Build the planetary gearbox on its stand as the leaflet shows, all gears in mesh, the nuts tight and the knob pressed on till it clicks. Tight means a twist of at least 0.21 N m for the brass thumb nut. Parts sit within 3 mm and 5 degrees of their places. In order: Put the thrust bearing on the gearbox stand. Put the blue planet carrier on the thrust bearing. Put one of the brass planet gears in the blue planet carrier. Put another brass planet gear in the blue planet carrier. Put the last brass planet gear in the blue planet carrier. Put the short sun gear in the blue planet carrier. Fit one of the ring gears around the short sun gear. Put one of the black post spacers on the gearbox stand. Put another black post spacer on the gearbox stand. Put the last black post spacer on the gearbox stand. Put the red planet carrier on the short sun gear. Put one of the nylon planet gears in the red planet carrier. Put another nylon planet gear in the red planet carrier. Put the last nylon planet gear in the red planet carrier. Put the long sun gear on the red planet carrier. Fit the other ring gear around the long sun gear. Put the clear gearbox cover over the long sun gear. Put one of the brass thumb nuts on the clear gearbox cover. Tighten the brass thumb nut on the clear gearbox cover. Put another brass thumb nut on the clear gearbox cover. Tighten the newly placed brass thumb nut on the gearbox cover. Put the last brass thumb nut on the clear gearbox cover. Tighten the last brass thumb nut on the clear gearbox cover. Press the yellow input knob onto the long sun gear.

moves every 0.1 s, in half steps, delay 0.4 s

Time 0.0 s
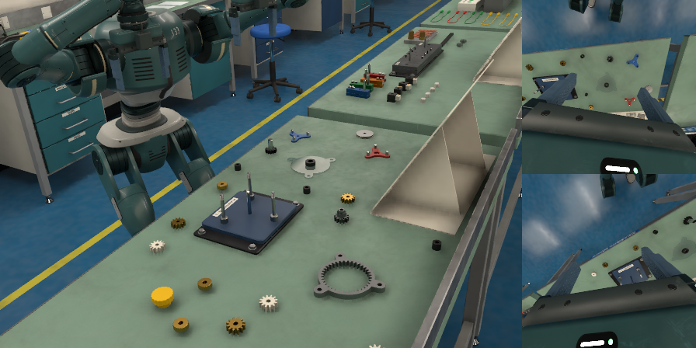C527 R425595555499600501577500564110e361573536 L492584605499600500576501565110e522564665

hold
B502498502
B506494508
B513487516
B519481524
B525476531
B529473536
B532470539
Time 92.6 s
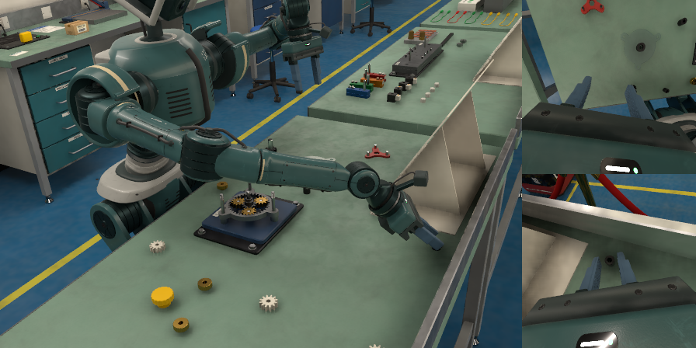C527 R581664475572569499498500400027e469605473 L528621611513598485422500437061e507601685

R500500500500500500494
hold
R500500500500500500494
hold
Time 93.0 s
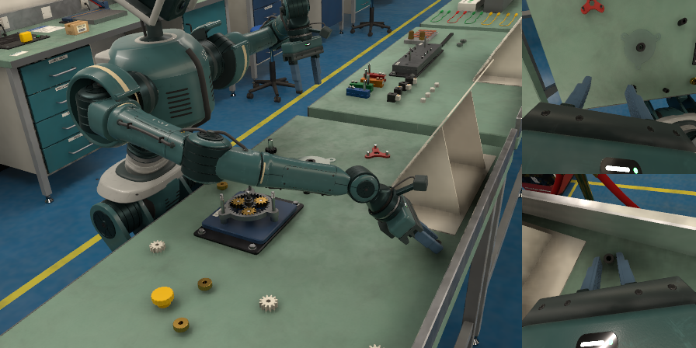C527 R581665475572569499498500400027e469606473 L528621611513598485422500437061e507601685

R500500500500500500494
hold
R500500500500500500494
hold
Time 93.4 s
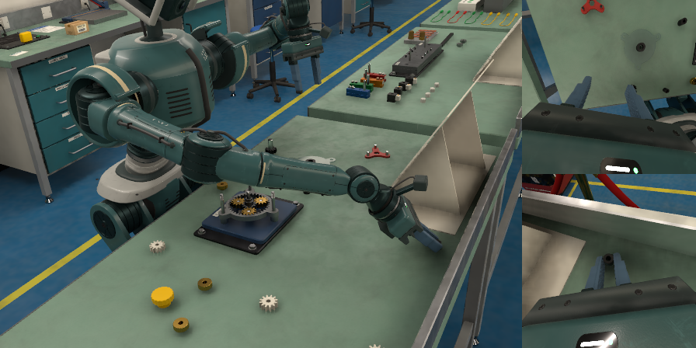C527 R581665475572569499498500400017e469606473 L528621611513598485422500437061e507601685

R500490500
R500476500
R500462500
R500456500
R500460500
R500472500e498476498
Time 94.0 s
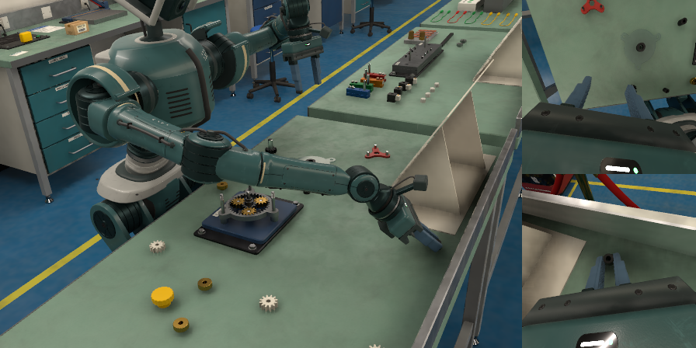C527 R581665475572569499498500400017e469606473 L528621611513598485422500437061e507601685

R500486500
hold
hold
hold
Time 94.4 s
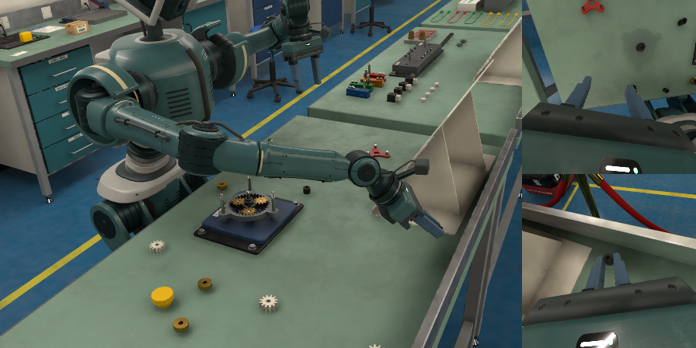C527 R581656475572569499498500400017e468601472 L528621611513598484422500437061e507601685

hold
R500480500
R496458501
R480436506502496500500
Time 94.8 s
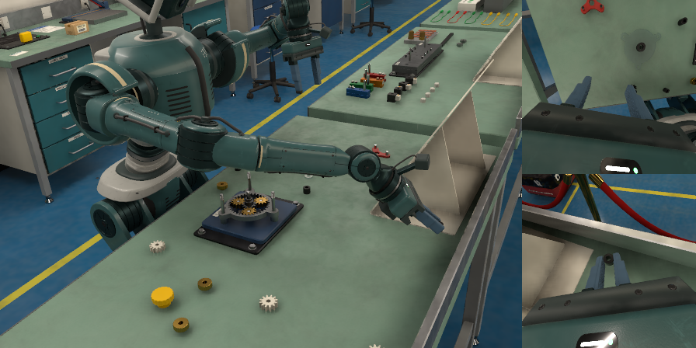C527 R581654475572569499498500400017e468599471 L528621611513598485422500437061e507600685

R461428513502492500500
R430446523500486500500
R404474532500478500500
R393492536502476500500
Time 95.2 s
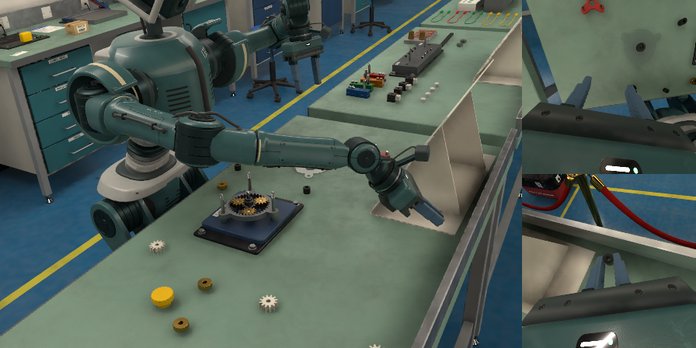C527 R580648475572569499499500400017e467596470 L528621611513598485422500437061e507600685

R391500536502476502500e416486449
R391504538500476502500e419488458
R391502538500476500500e418494463
R391502538500476502500
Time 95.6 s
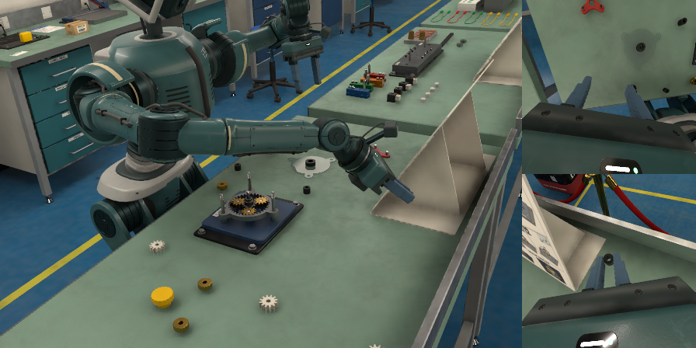C527 R563638481572569508511500401017e454588459 L528621611513598484422500437061e507600685

R391502536500476502500
R391502536502476500500
R391502536502476500500
R399502535500476502500e424506491
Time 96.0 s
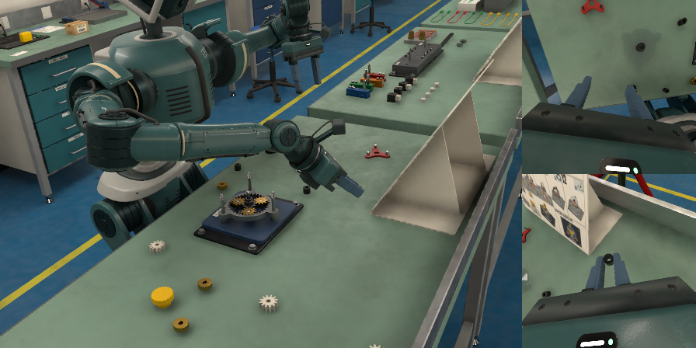C527 R539638489570569520528500404017e436585449 L528621611513598484422500437061e507600685

R408504531500478502500e431506497
R426504526500484500500e437504498
R443504519500488500500e455508501
R463506513500490502500
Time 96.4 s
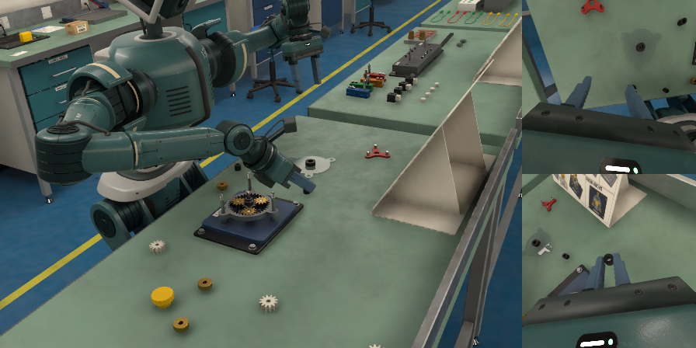C527 R515638496565569532544500410017e416587444 L528621611513598484422500437061e507600685

R478508506
R491506504
hold
R500500500
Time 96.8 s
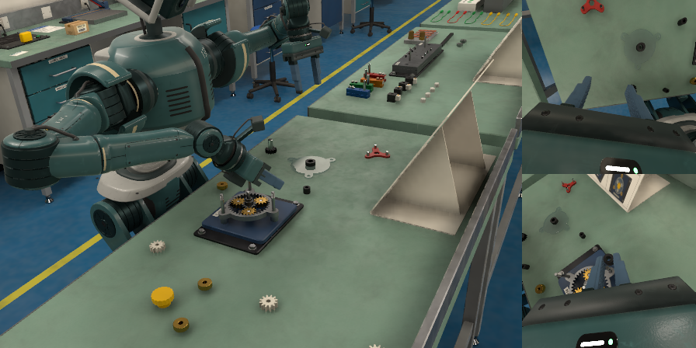C527 R500638501561569539554500416017e403588443 L528621611513598484422500437061e507600685

hold
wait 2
R500506498
R500512498
R500512498
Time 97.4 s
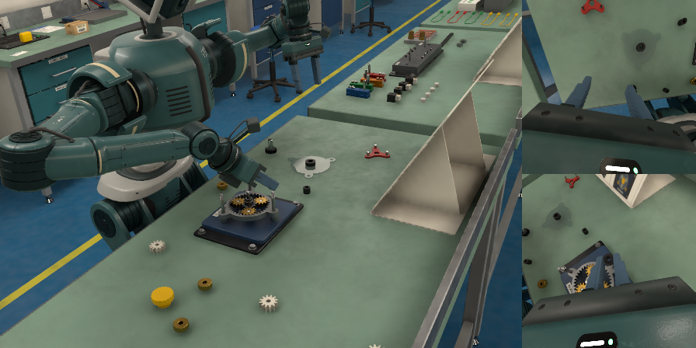C527 R498639502560570540555500417017e401589444 L528621611513598485422500437061e507600685

R500510500
R500510500
R500510500
hold
hold
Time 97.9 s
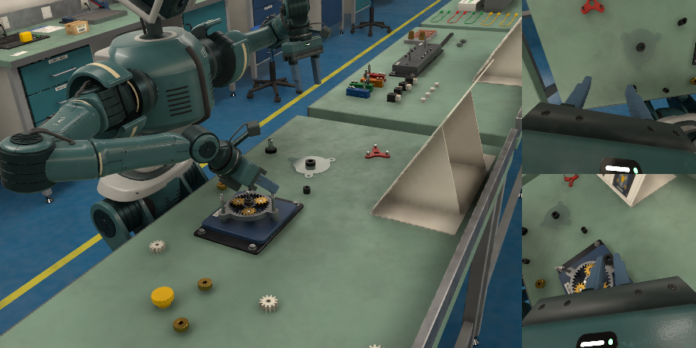C527 R498641502560569540555500417017e401590443 L528621611513598485422500437061e507600685

hold
R498518500
R498534500
R500540500
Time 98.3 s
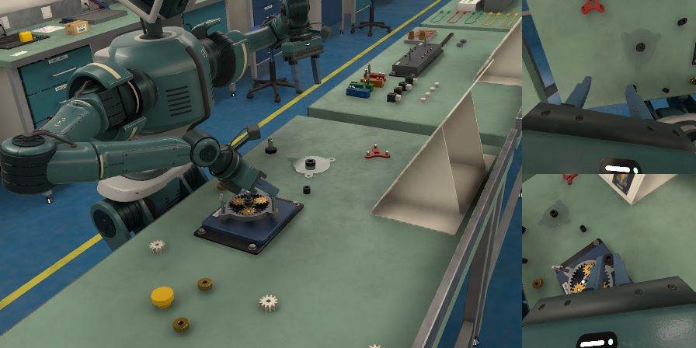C527 R498643502560569540555500417017e401591443 L528621611513598485422500437061e507600685

R500540500
R500530500
R500520500
hold
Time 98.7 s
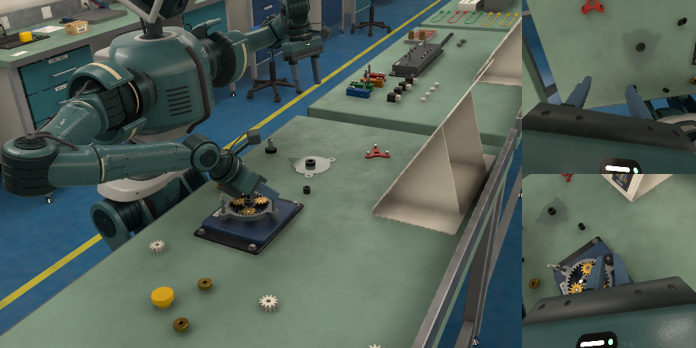C527 R498646502560569540555500417017e402592443 L528621611513598485422500437061e507600685

hold
R498502500500500500500
hold
hold
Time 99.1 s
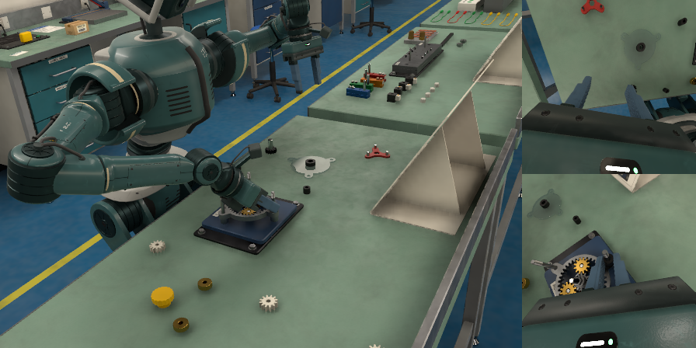C527 R498653502560569540555500417017e403595443 L528621611513598485422500437061e507600685

R500502500500500500515
R500502500500500500507
hold
hold
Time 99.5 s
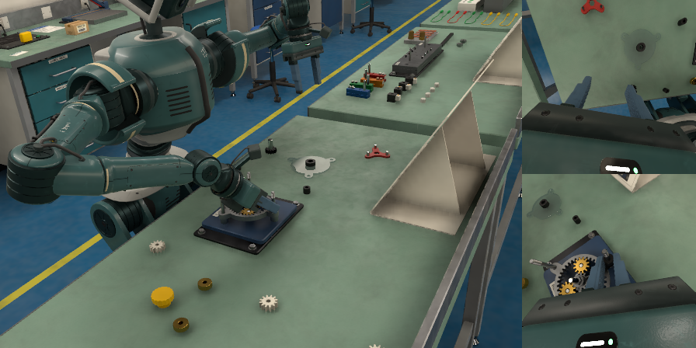C527 R498653502560569540555500417017e403595443 L528621611513598485422500437061e507600685

R500490500
R500472500e496484501
R500456500e492476500
R500450500
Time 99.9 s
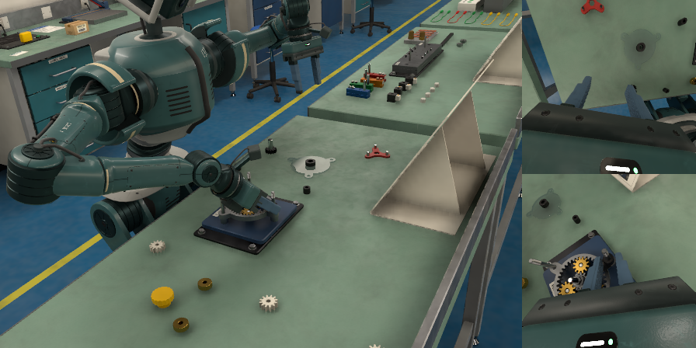C527 R498654502560569540555500417024e403595443 L528621611513598485422500437061e507600685

R500454500
R500470500
R500484500
R500494500
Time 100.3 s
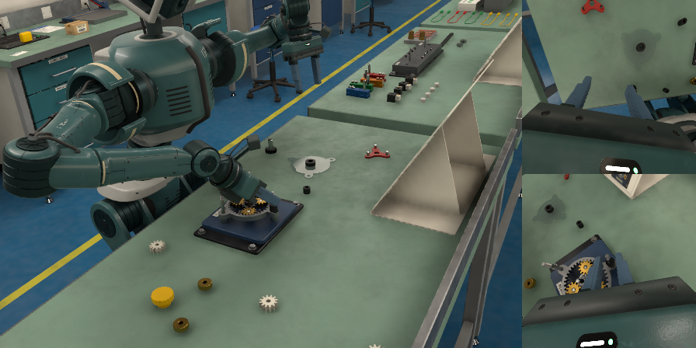C527 R498647502560569540555500417024e402592443 L528621611513598485422501437061e507600685

hold
hold
hold
hold
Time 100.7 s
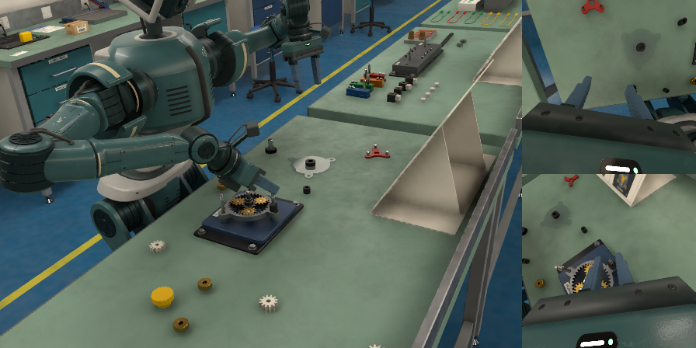C527 R498641502560569540555500417024e400590444 L528621611513598485422500437061e507600685

R500486500
R500470500
R500462500
R500462500
R500470500
R500482500
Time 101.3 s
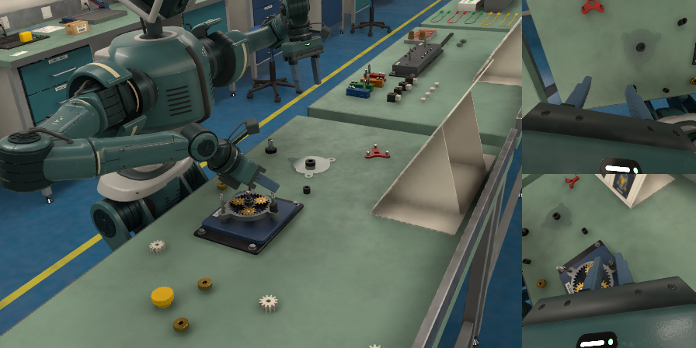C527 R498639502560569540555500417024e400590444 L528621611513598485422500437061e507600685

hold
hold
hold
B496499500
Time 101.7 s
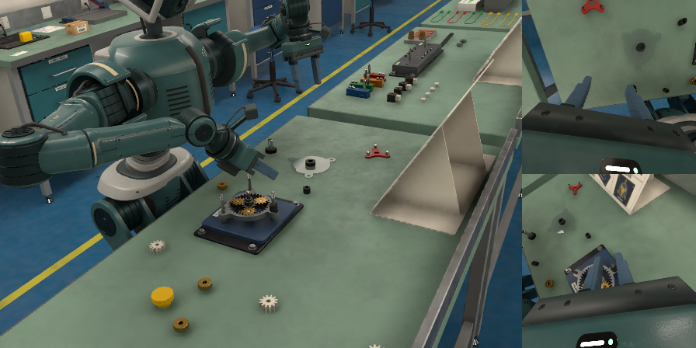C527 R498631502560569540555500417024e399588444 L528621611513598485422500437061e507600685

B485495500
R498498502 B471489500
B459484499
B452481499
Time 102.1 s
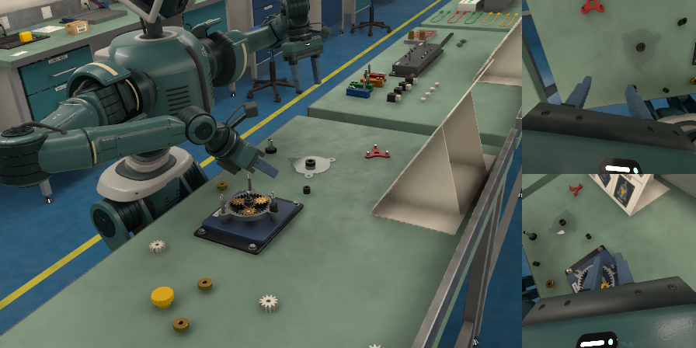C527 R498631502560569540555500417024e399587444 L528621611513598485422500437061e507600685

B452481499
B457483500
B468488500
B481493500
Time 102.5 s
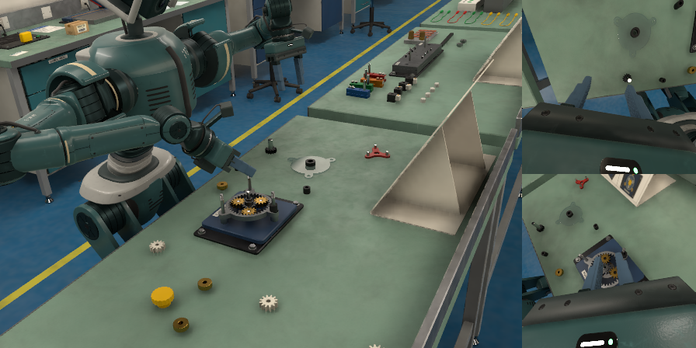C527 R483631504560569540555500417024e387587446 L513621613513598485422500437061e495600688

hold
hold
hold
hold
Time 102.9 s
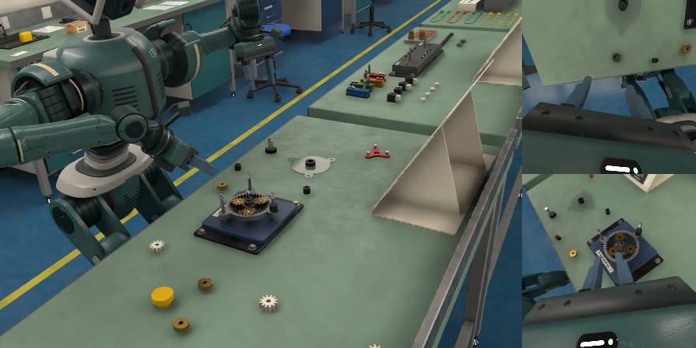C527 R464630508561569540555500417024e367587450 L494620616513598484422501437061e475600691

hold
hold
hold
R503506517497500506518
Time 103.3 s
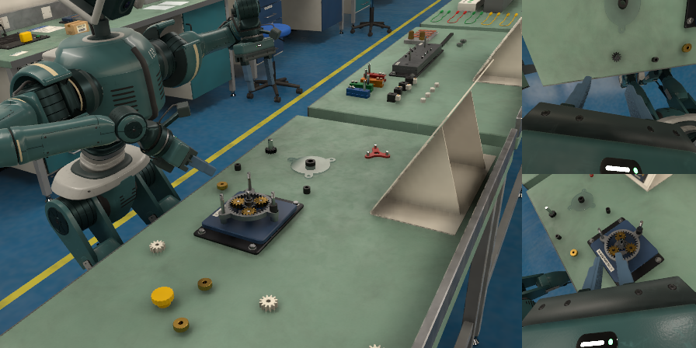C527 R465631508560569540555500417024e365587450 L495621616513598484422500437061e473600691

R505514538494502511500
R508522563489502516500
R510528582486502522500
R512534592485504526500e645454530
R512534596482504527500
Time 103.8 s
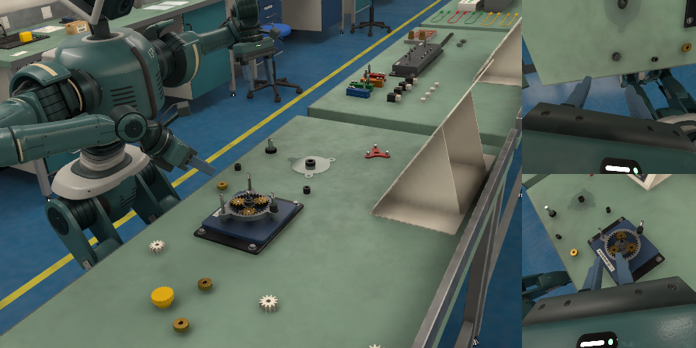C527 R465631509559570539555500417024e367587450 L494621616513598485422501437061e473600691

R512534596482504529500
R511534598482504529500
R511534598484502528500e630480605
R511534598484502528500
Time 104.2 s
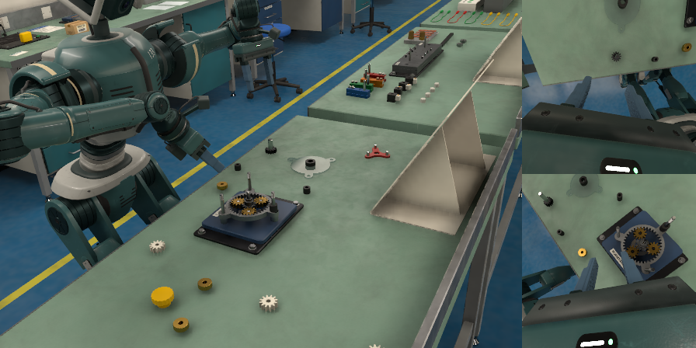C527 R467637526548582530553500415042e393579453 L494621616513598485422501437061e473600691

R511532598484504528500
R510530596484504528500
R508530585485502524500
R506528573488500518500
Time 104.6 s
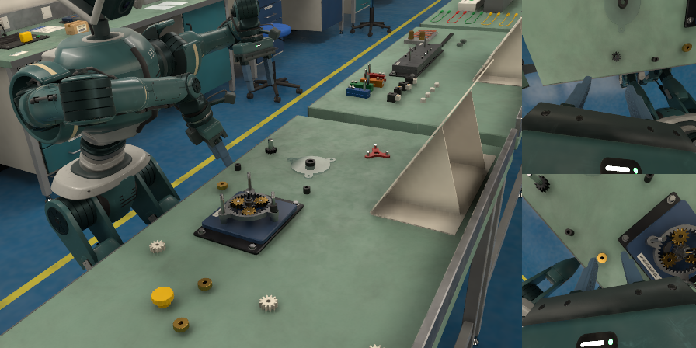C527 R470645548529594517551500414042e425573472 L495621616513598485422501437061e473600691

R506530554493500515500
R505530538496502511500
R502526519
R501520506
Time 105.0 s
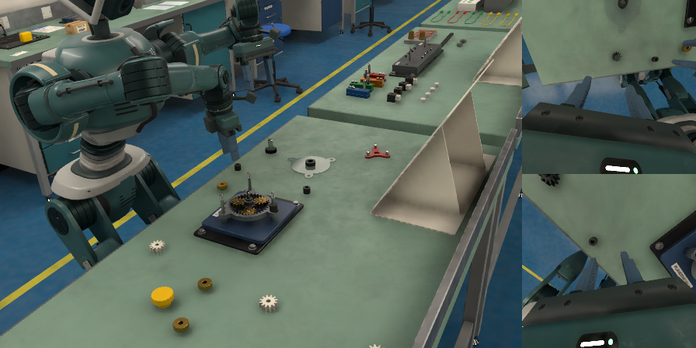C527 R472652568509600505549500413042e444575498 L495621616513598485422501437061e473600691

R500510500500500500500
hold
R500500500
hold
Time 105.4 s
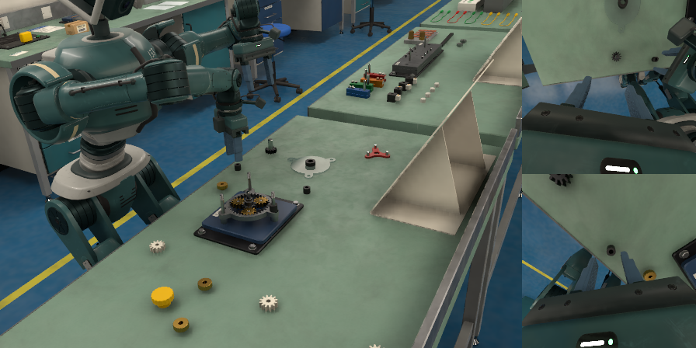C527 R473658577500600500548500412042e449581509 L495621616513598485422501437061e473600691

hold
R507508497498500500494
R511516494
R509522496500500498494
R502524498
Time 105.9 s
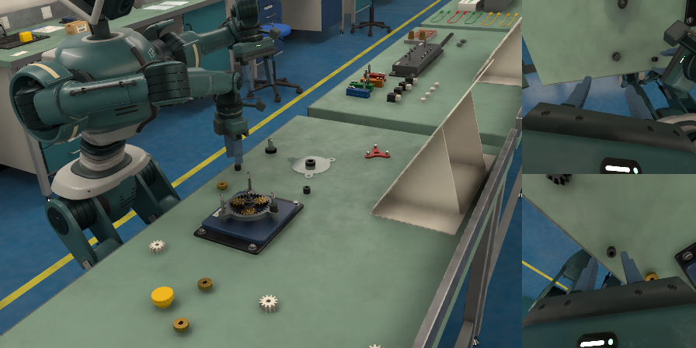C527 R473659577500600500548500412042e449581510 L494621616513598485422500437061e473600691

R500522500500500500496
R500516500
R500508500
hold
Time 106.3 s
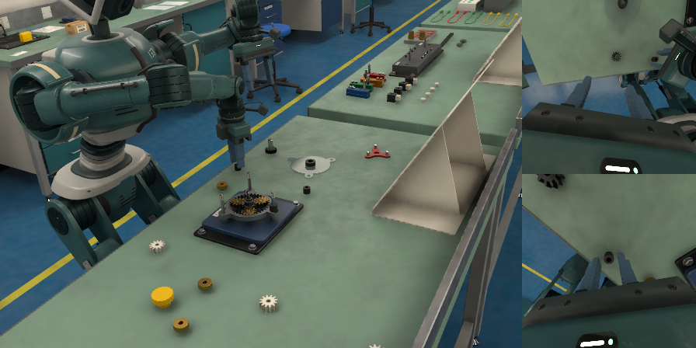C527 R475663576501600500548500412030e449583510 L495621616513598485422500437061e473600691

hold
R500500500500500500494
hold
R500500500500500500494
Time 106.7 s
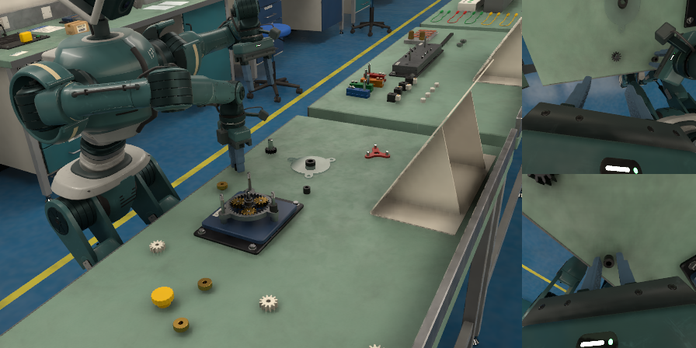C527 R474666577500600500548500412026e450585511 L494621616513598485422500437061e473600691

hold
R500500500500500500494
hold
R500492500
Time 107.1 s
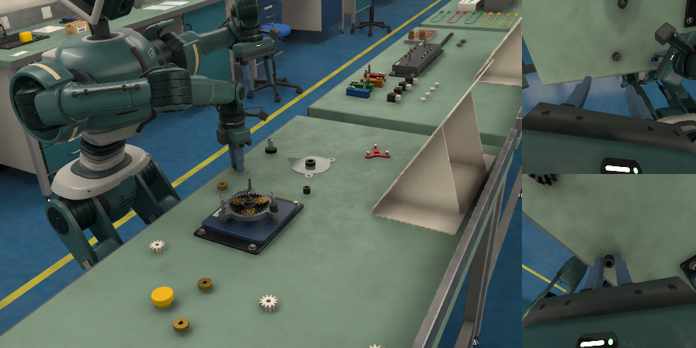C527 R474666577500600500548500412017e450585511 L494621616513598485422500437061e473600691

R500476500
R500462500
R500456500
R500462500
R500474500
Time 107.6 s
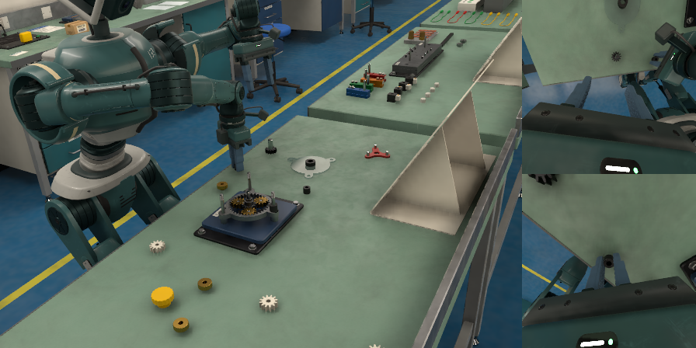C527 R474665577500600500548500412017e450584510 L494621616513598485422500437061e473600691

R500486500
R500494500
hold
hold
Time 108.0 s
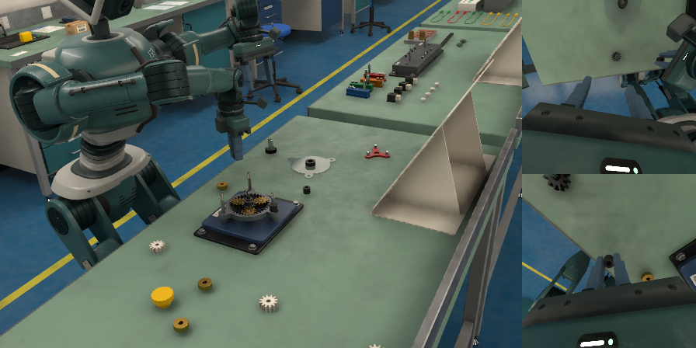C527 R474657576501600500548499412017e449580509 L494621616513598485422500437061e473600691

R500482500
R501460496
R505440476
R510434451
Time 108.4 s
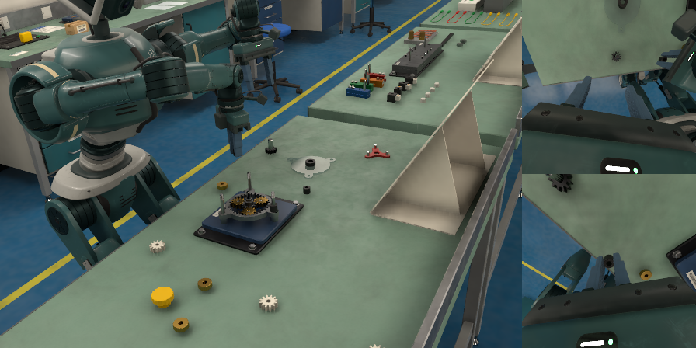C527 R474655577500600500548500412017e448579509 L494621616513598485422500437061e473600691

R517454424
R521478402
R523492392
R523498392
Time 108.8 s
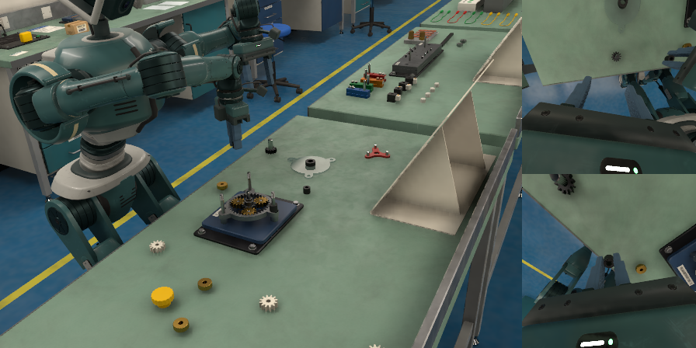C527 R475647574501600500548499412017e447575507 L494621617513598484422500437061e473600691

R522498398
R521498404
R518498420
R514500438
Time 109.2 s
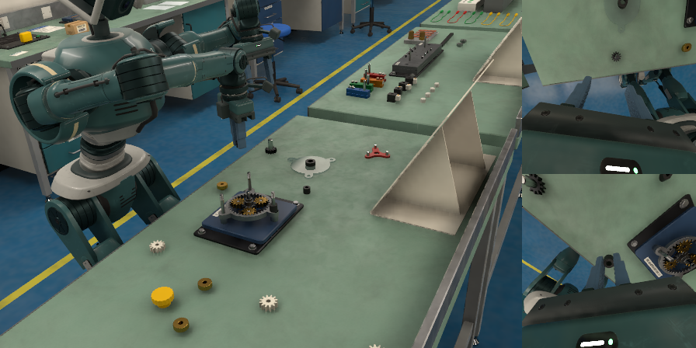C527 R479640554500600500548500412017e440573491 L494621616513598484422500437061e473600691

R508500459
R505500476
R504498489
hold
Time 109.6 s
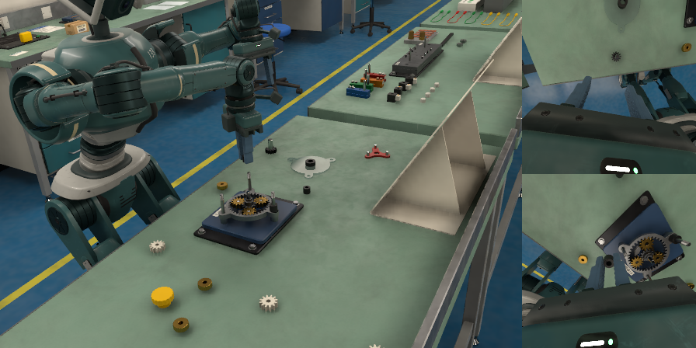C527 R484640533500600500548500412017e432575479 L494621616513598484422500437061e473600691

R500500500
hold
hold
R498508502
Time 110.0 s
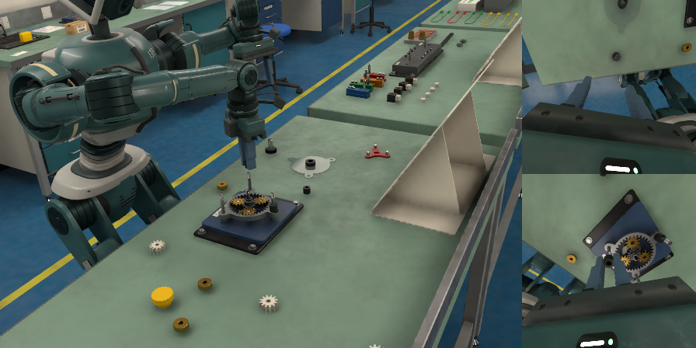C527 R485640527500600500548500412017e430575476 L494621616513598484422500437061e473600691

R496516501e500500500
R498516502
R500512500
R500512500
R500510500
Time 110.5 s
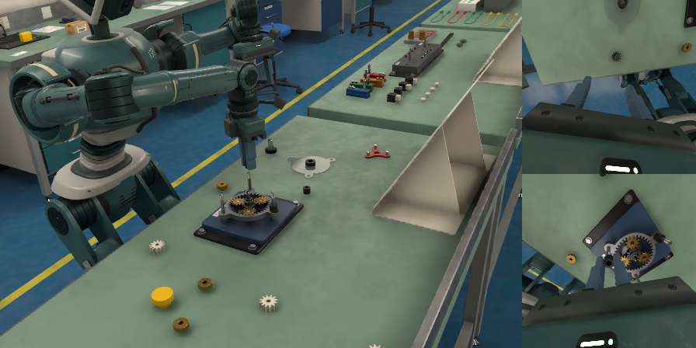C527 R485640527500600500548500412017e430576476 L494621616513598485422500437061e473600691

R500506500
hold
hold
R500518500
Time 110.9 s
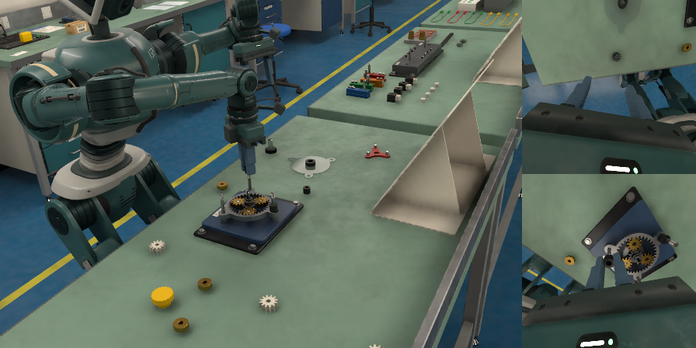C527 R484643527500600500548500412017e430576476 L494621616513598485422500437061e473600691

R500534500
R498542500
R500540500
R500530500
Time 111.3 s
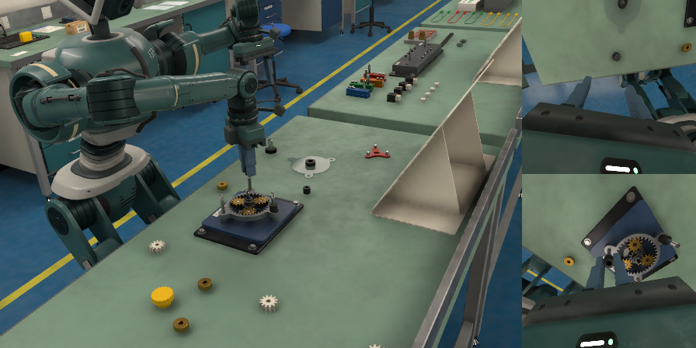C527 R484644527500600500548500412017e430577476 L494621616513598485422501437061e473600691

R500518500
hold
hold
R500502500
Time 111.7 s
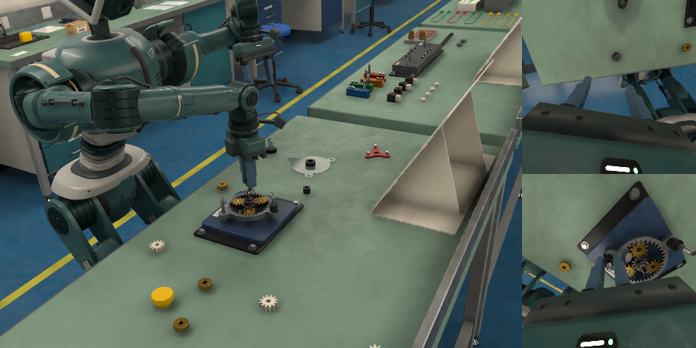C527 R484653527500600500548500412017e432581476 L494621616513598485422501437061e473600691

hold
hold
R500502500500500500515
R500502500500500500507
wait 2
R500490500
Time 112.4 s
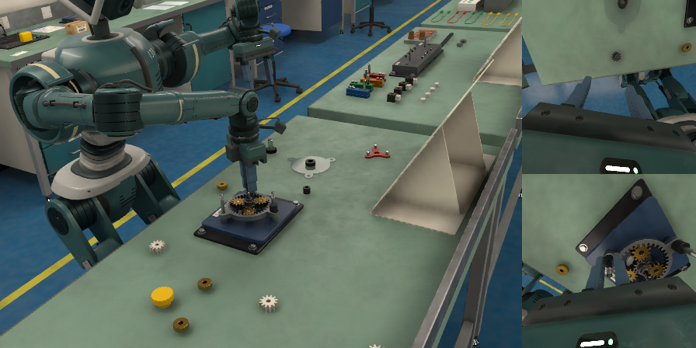C527 R484655527500600500548500412017e432582476 L494621616513598485422501437061e473600691

R500472500
R500456500
R500450500
R498454500
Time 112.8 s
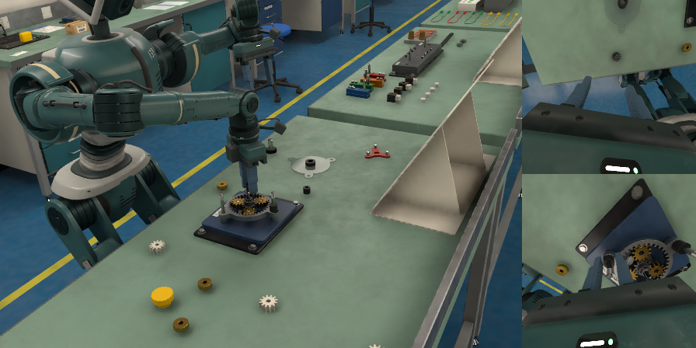C527 R484655527500600500548500412024e432582476 L494621616513598485422500437061e473600691

R500468500
R500484500
hold
hold
